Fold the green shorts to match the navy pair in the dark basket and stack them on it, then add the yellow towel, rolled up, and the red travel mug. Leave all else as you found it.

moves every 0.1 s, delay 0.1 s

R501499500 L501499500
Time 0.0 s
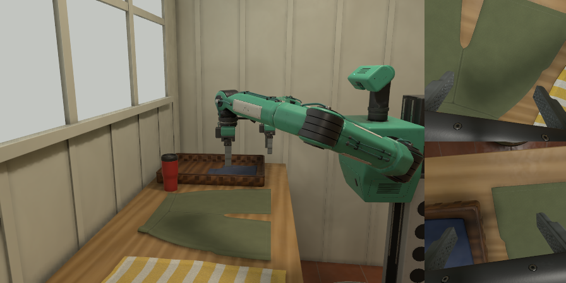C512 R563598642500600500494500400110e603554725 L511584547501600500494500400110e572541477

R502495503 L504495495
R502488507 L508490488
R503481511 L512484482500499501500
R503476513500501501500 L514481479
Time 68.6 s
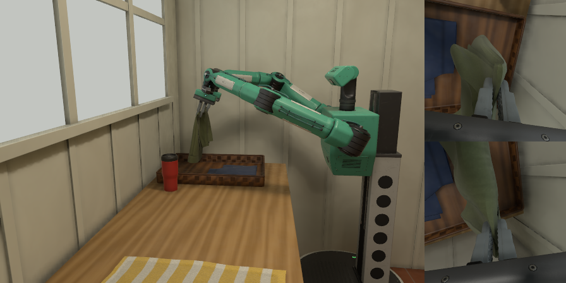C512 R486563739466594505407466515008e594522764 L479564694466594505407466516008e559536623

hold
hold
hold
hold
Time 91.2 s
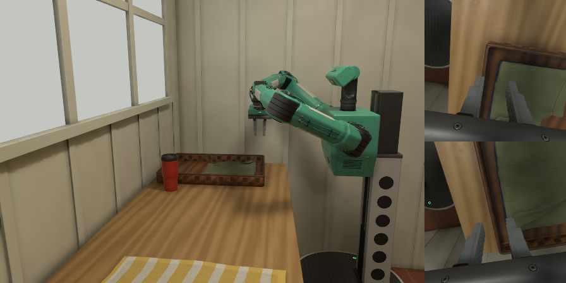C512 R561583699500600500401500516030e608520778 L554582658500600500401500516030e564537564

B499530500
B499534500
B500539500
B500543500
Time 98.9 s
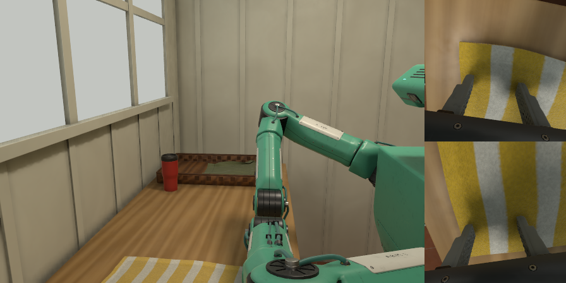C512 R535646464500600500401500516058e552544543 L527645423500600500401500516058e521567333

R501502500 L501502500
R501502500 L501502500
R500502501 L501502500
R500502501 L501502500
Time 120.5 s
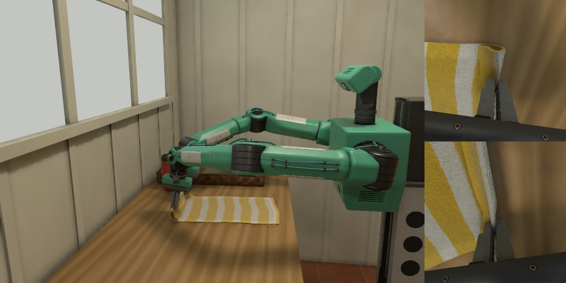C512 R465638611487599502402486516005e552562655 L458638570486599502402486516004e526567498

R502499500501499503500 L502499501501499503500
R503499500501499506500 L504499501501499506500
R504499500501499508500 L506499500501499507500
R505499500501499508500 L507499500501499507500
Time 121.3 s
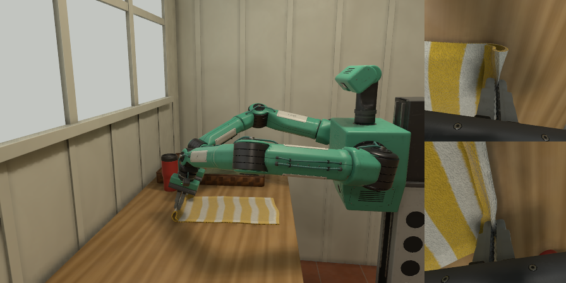C512 R467639611468595504406468512005e555556662 L462639570468595504406468512004e527564490

R506500501501498509500e504492506 L509501500501498508500
R506501500501499509500 L509501500502498509500
R506501500501499510500 L508501499501499509500e502495495
R507501500501499509500 L508501499501499509500e502495496
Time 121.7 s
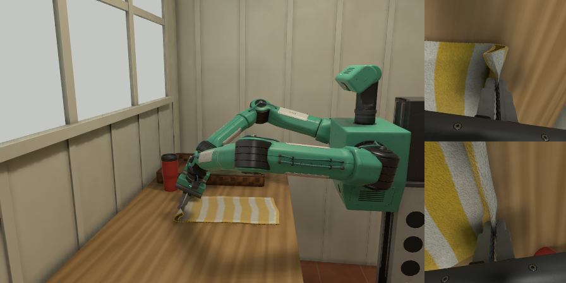C512 R469639611456590505411456510005e557552665 L465639570456590505411456510004e528561487

R508501500501499509500 L509502500501499509500
R508502500501499509500e502504508 L509502500501499509500
R507503500501499509500e502508510 L509503499500499509500
R507504500500499509500e501510509 L509504500501499509500
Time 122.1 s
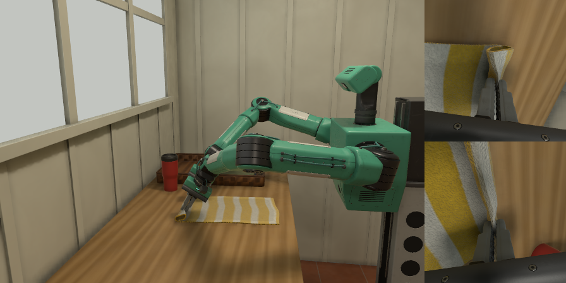C512 R472641611445583506417445508005e559552668 L468641570445583505417445508004e529560485

R507504499500499508500 L509504500501499508500
R508503499501499508500 L509504499500499508500
R507503500501499508500 L508504499500499507500
R507503500500499507500 L508504499501500507500
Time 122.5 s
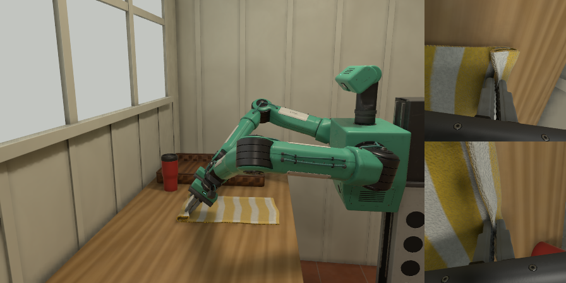C512 R475642611436576506424435506005e560554671 L471643570436577505424436506004e528561484

R504502500
L502500500
hold
hold
R501500500500500501510 L501499500500500500510
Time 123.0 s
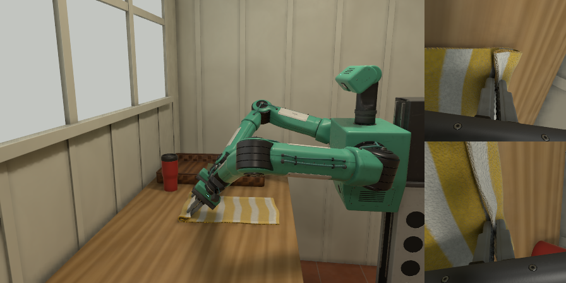C512 R476643610433574505426433505005e560555672 L472643570433574506426433506004e528562484

R501499500500500501509
hold
hold
hold
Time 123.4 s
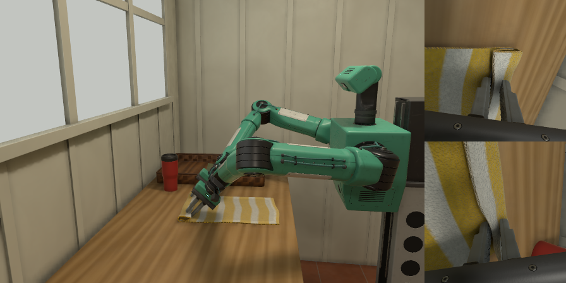C512 R476643610433574505426433505014e560555672 L472643570433574506426433506014e528562484

hold
R502498500 L502498500e500496503
R507494500500501500500 L507493499e501493501
R513488500 L513488499499499500500
R515485499 L515485499
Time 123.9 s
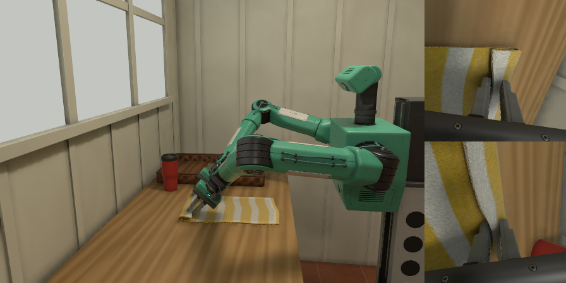C512 R478641610433574506426433506014e561553673 L475641569433574506426433506014e529559483

R513486499 L513486499
R508488499500500497500 L508487499499500498500
R504490499500500495500 L504489499499500495500
R501490499500500492500e501489495 L501490500500500493500
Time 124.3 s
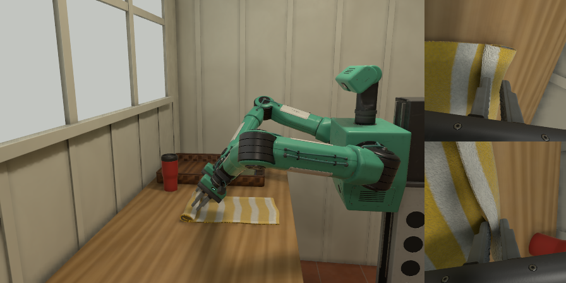C512 R481636610435576506424435506014e563549674 L478636569436577504424436506014e530556482

R500491500499500490500e500490493 L499490500500500491500
R498491500499500489500 L498491500499500489500
R498492500499500489500 L498492500499500489500
R498493500499500489500 L497493500500500489500
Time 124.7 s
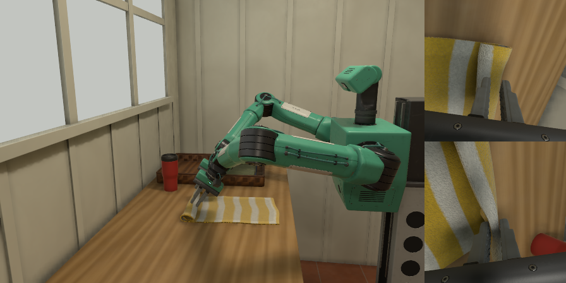C512 R481633610448585504415448507014e563545672 L477632569448585504415448507014e531554482

R497494500500500489500 L497494500500500489500
R497496500500500489500 L496496500499500489500
R496498500499500489500 L496497501499500489500
R495499500499500489500 L495499500499500489500
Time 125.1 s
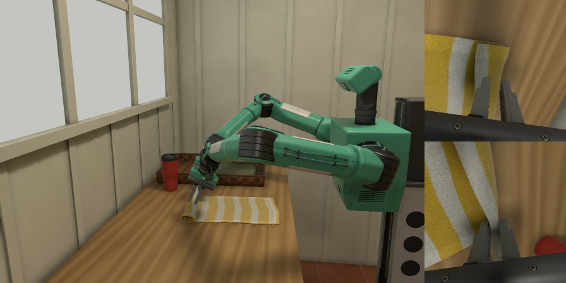C512 R479631610463593503408463508014e561547670 L475631569463593502407463507014e530555484

R494499500499500489500 L494499501499500489500
R494500500499500489500 L492500500499500489500
R492501501499500489500 L491501500500500490500e495508515
R492502501500500490500 L491502500500500490500
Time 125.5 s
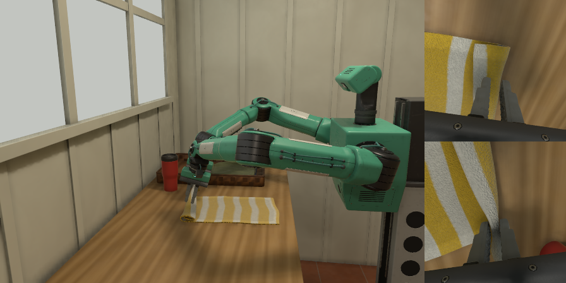C512 R475632610479598502403479508014e558552666 L472632569479598502403479508014e528558488

R491503501500500491500 L491502500499500491500
R490503500500500491500 L490503501499500491500
R490503501499500491500 L490503501499500491500
R491504501500500491500 L490504501499500492500
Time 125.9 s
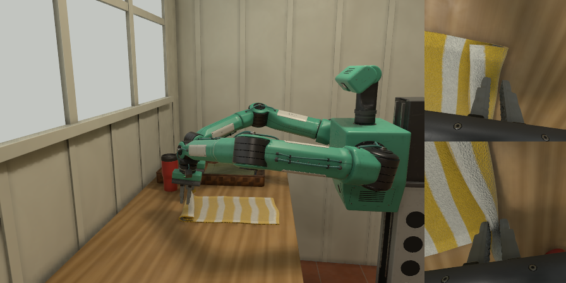C512 R471633611493600501401492508014e553558658 L468633570493600500401493508014e527562495

R492505501500500493500 L491504500500500493500
R496503499500500496500 L495502500500500496500
R499500500
hold
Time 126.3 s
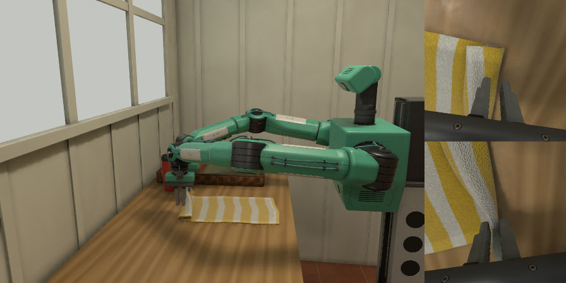C512 R468635611500600500400500508014e551562652 L465635570500600500400500508014e526565500

hold
hold
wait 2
R502499500500500500493 L503500500500500500540
R502499500500500500493 L505502500500500500540
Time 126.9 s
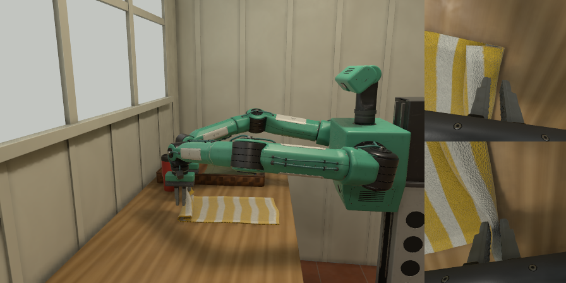C512 R468635611500600501400500508013e551562653 L465635570500600500400500508014e526565499

L506503500500500500540
L506503499500500500537
L506503499
R501499500500500500490 L507503499
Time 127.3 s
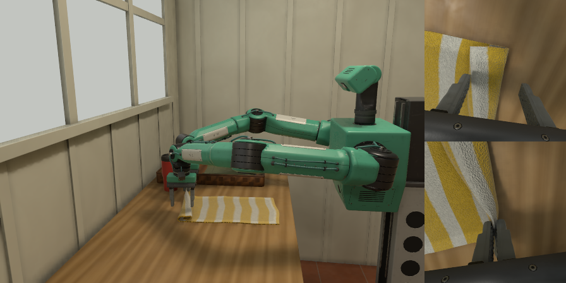C512 R468635611500600501400500508006e551562653 L467636570500600500400500508076e526566498

L506503499
L505503499
R501499500500500502500 L504504500
R502499500500500504500 L503505500
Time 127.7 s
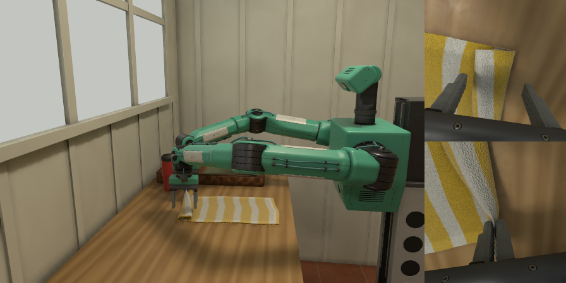C512 R468635611500600501400500508005e551562653 L469638569500600500400500508076e526566497

R502498501500500506500 L502506500
R501499501500500506500 L501507500
R500499500500500507500 L501508501e500503505
R500499500500500507500 L502508500
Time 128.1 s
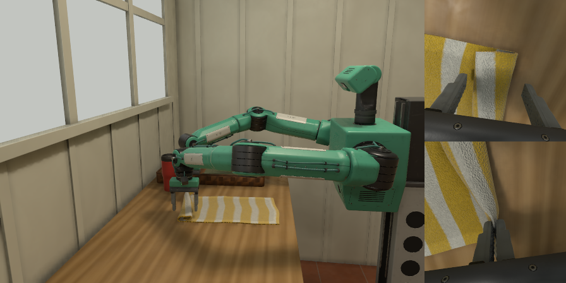C512 R468635611492600501401492508005e553560657 L469641569500600500400500508076e526568497

R501499500500500508500 L502506500
R502500500501500508500 L502507500
R501501501501500508500e503494505 L501507500
R501501500500500508500 L501505500
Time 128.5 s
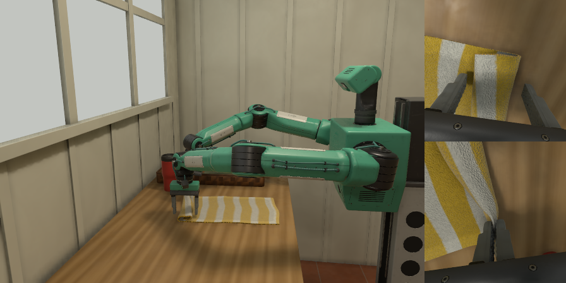C512 R468635611482598502402482508005e554558660 L469644570500600500400500508076e526568497

R501500500500500509500 L499502500
R501501500500500509500 L496500500
R501501500501500509500 L494499500
R501501500501500508500 L494499500
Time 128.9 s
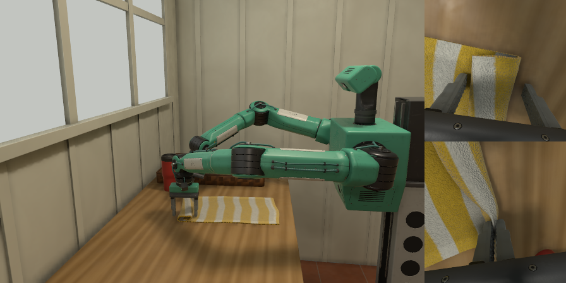C512 R468636611471596502405471508005e556555663 L468646570500600500400500508076e526570498

R501501500500500508500 L494499500
R502503500500500508500 L493499500
R503505500500500508500 L493499501
R503506499500500508500 L493499501
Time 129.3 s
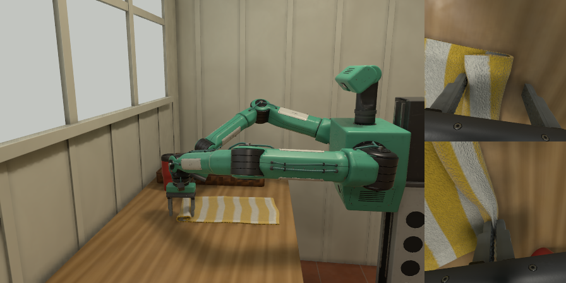C512 R469638611459591503409459507005e558552666 L465646570500600500400500508076e525571501

R503506500501500507500 L493499500
R503506500501500506500 L493499500
R503506500500500506500 L494498500
R504505500500500505500 L495499500
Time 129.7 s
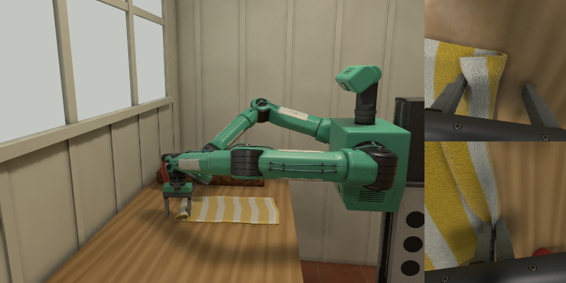C512 R470641611450587504414450507005e558552667 L461646570500600500400500508076e525572504

R503502500 L498499500
hold
hold
hold
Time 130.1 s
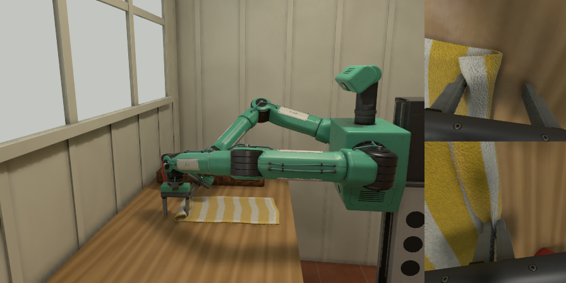C512 R470642611448585504415448507005e558552667 L460646570500600500400500508076e525573505

L502499499501500500460
L503498499501500500460
L504497499500500500460
L505497500500500500460
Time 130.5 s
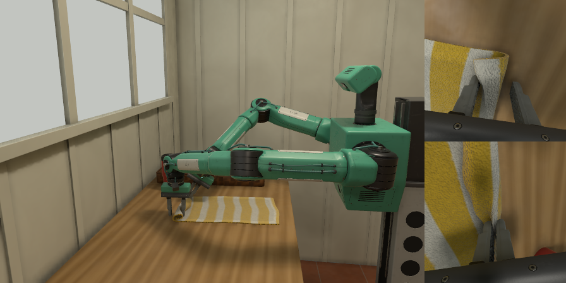C512 R470642611448585504415448507005e558552667 L461646570500600500400500508026e525572503

L505498500500500500474
L504498499
L503499499
hold
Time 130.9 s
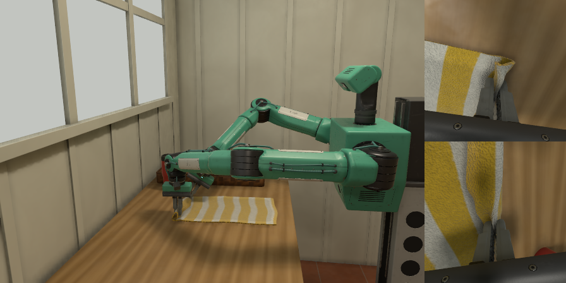C512 R470642611448585504415448507005e558552667 L462645570500600500400500508005e525572502

hold
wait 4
R499497500500500498500 L501498500500500501500
R498494499500500496500 L501497500500500502500
R497492499500501494500 L500497500500500502500
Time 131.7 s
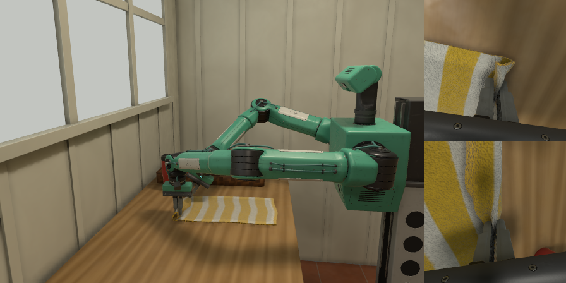C512 R470641611450586504414449507005e558552667 L462645570499600500400499508005e525572502

R497491499500500493500 L500497500500500503500
R497491500499500492500 L500496500501500503500
R497491500499500491500 L500495499501500504500
R498491499499500491500 L500495499500500504500e500495500
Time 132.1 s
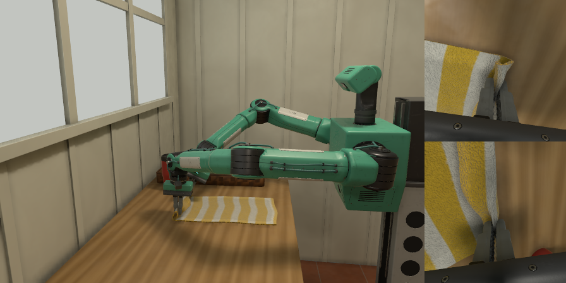C512 R468638611461592503408461508005e557553665 L462644570495600501400495508005e525570500

R499492499500500490500 L500496500500500503500
R498493501500500490500 L501496501500500503500
R498493500499500491500 L501496500500500504500
R498493500499500492500 L500496500500500504500
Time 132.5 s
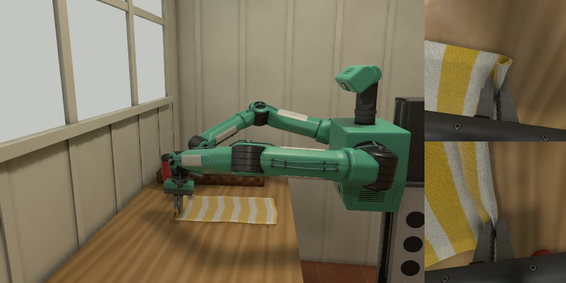C512 R466635611474597502404474508005e555556661 L461642570490600501401490508005e526568499

R499494500500500492500 L500496500501500503500
R500495500500500493500 L500497500501500503500
R500496500500500494500 L501497500
R501497500 L501498500
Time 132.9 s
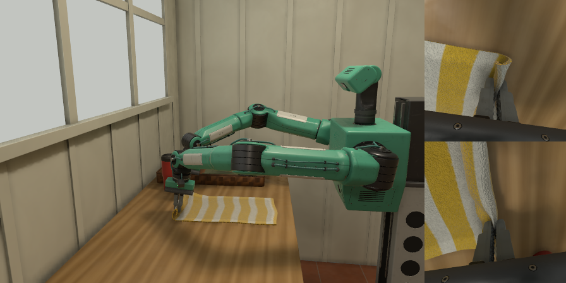C512 R466633611484599501402484508005e553558657 L461641570487599502401487508005e526567497

hold
hold
hold
R501499500500500499500
R501499500500500500500 L501499500500500502500
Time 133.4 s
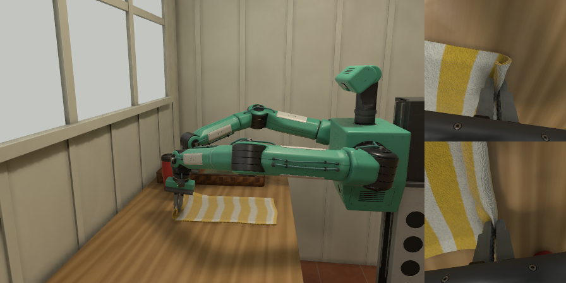C512 R466633611485599502401485508005e553558657 L461641570487599502401487508005e526567497

R501499500500500503500 L501498500500500504500
R502499501500501506500 L501498500500500506500
R502498501500501507500 L502498500500500507500
R502498501501501507500 L501498500501500508500
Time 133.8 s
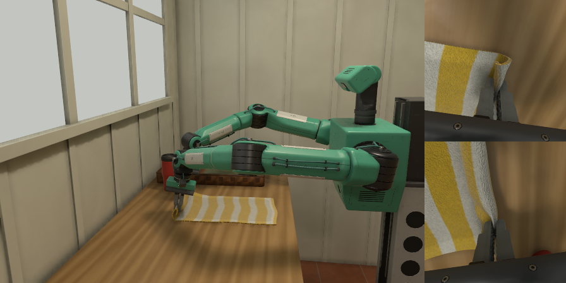C512 R466633611480598502402480509005e554556659 L461641570481598502402481508005e526565495

R502499500501500508500 L501497500501500508500
R502500500501500508500 L501498500501501508500
R502500500500501509500 L502498501500501509500e501494498
R503500500500501510500 L502499500500501509500
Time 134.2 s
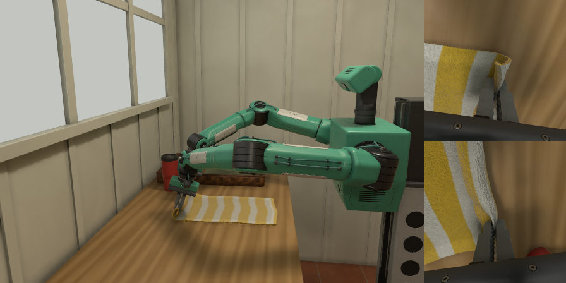C512 R466633611469595503405469509005e556553663 L461641570470595503405470509005e527563492

R504500500500500510500 L502498501501500510500
R505500500501500510500 L502499500501500510500
R505500500501501510500 L502498500501501510500
R505501499501501511500e503492501 L502499500501501510500
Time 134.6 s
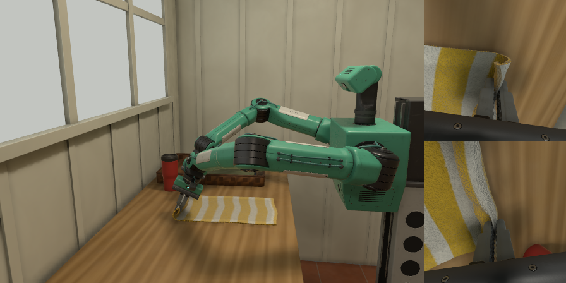C512 R468634611456590505411456509005e558550666 L461640571457590504410457509005e528561489

R505501500501501511500e502496502 L502499500501501510500
R505501500501501510500e501505507 L502499500501500510500
R506502500500501510500e501510510 L502499500501500510500
R506502500500500509500 L502499500500501510500
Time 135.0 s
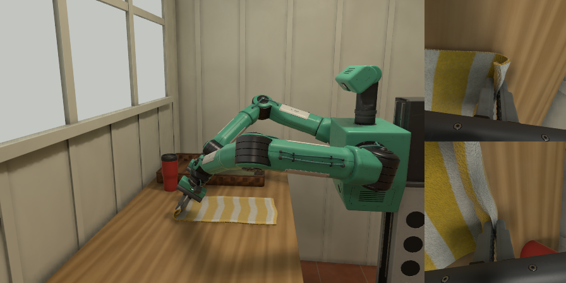C512 R469635611444582507418443509005e560549668 L462640571444583506417444509005e528559487

R506502500501500508500 L503499499500501509500
R507502500501500506500 L504500499501500507500e500499501
R509504499 L506502500501500505500e500499501
R510505500500500502500 L509502501e499503502
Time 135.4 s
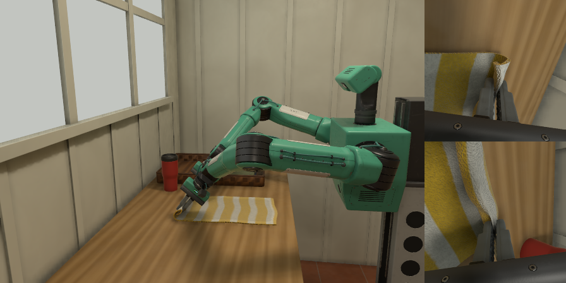C512 R472636611436576507424436509005e560550670 L463641570436577507424436509005e528559487

R510506500 L511504500500500502500
R510507499500501501500 L511504499
R509506499500501501500 L511504499
R508504499500500501500 L508503499500500501500
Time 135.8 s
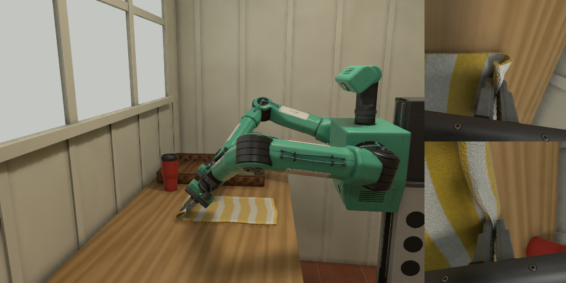C512 R476639610435575508425434509005e561552671 L467642570434574508426433509005e528560486

hold
R501499500500500501500 L502500500
hold
R501499500
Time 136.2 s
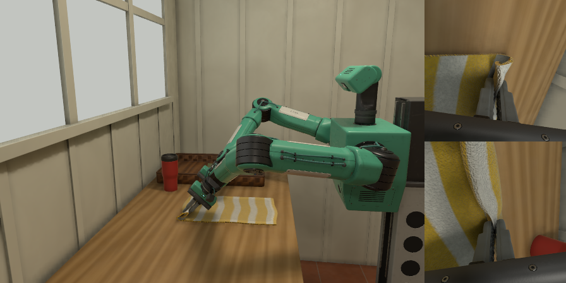C512 R477640610434575508426433509005e561552672 L468643570433574508426433509005e528560485

hold
R501499500500500500529 L498496500500500500529
R499498500 L494492500
R499497500501500501500 L493491501
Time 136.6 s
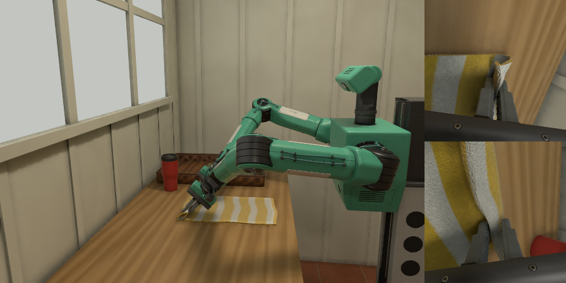C512 R477640610434575508426434509034e561552672 L467642570433574508426433509027e529560485

hold
R504498500500500500500 L504498499500500500500
R511498499500500498500 L512499498500500498500
R516498498500500496500 L517498498500500497500
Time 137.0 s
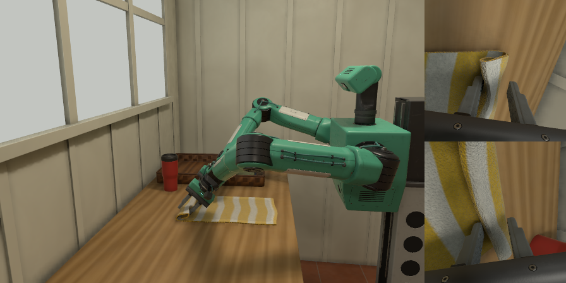C512 R477639610434575508426433509034e561552672 L467641570434575508426433509034e529559485

R517497498499500496500 L519498498500500497500
R515497499499500496500 L518498498499500497500e501496499
R513497499500500495500 L517497499499500497500e501495500
R509496499500500494500 L515496499500500496500e501496500
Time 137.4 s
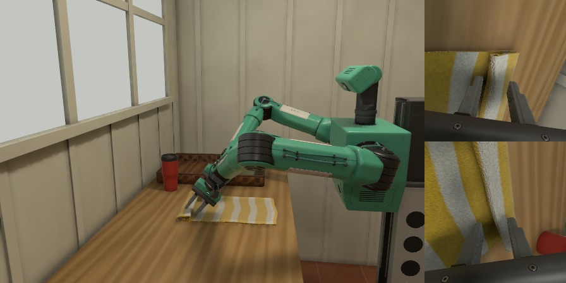C512 R484639610439579507422438509034e562550673 L474641569437578507423437509034e529558483

R506495500499500494500e501493497 L513497498500500496500e501496499
R503494501499500493500 L510496499499500495500
R502492502499500492500 L507494500499500493500
R501490502499500492500 L504491501499500492500
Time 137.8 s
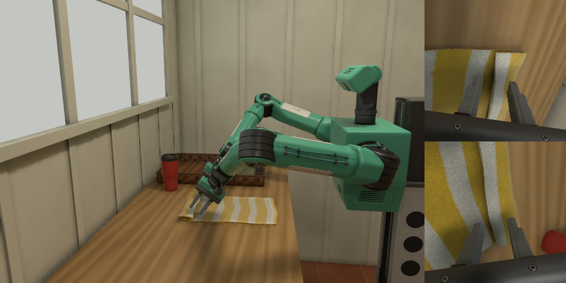C512 R486636610448585506415447510034e563546673 L479639569444583506418444510034e530554483

R501489503499500492500 L504489501499500491500
R502490503500500491500 L505487502499500491500
R502490503500500491500 L504485503499500491500
R501491502499500491500 L503486503499500491500
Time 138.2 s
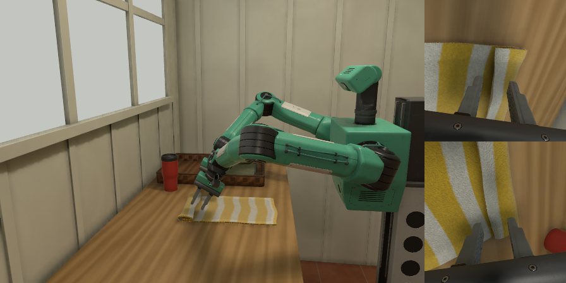C512 R486632611459591505409459510034e564545673 L481634570456589505411455511034e531552483

R501493503499500492500 L502488502499500491500
R501495502499500492500 L501490502499500491500
R500497501499500491500 L501494501499500491500
R498499501499500491500 L500497501499500491500
